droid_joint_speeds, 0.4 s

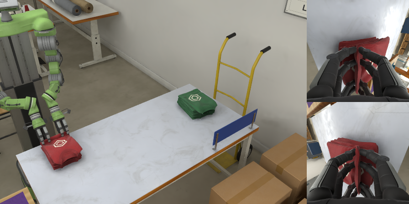R joints -27 -25 38 96 137 87 1, 506 -58 84, 63 0 -78, -78 -1 -63, 2, tips 19 -8 148, 18 10 146, -18 9 146, -18 -10 148. L joints -26 -31 47 90 138 85 3, 506 64 85, 62 0 -78, 78 1 62, 1, tips 18 7 147, 18 -10 146, -18 -9 146, -18 10 148. Torso joints 739. Base. Camera 2010 -321 1322, -67 48 -57, 59 81 -1

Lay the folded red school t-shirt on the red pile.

[-0.03, -0.08, 0.00, 0.06, -0.01, 0.01, 0.02, 1.00, 0.000, 0.000, 0.000, 0.000, 0.000, 0.000, 0.000, 0.000, 0.000, 0.000, 0.000, 0.000, -0.04, -0.07, 0.00, 0.06, -0.03, 0.01, 0.04, 1.00, 0.000, 0.000, 0.000, 0.000, 0.000, 0.000, 0.000, 0.000, 0.000, 0.000, 0.000, 0.000, 0.000, 0.000, 0.000, 0.000]
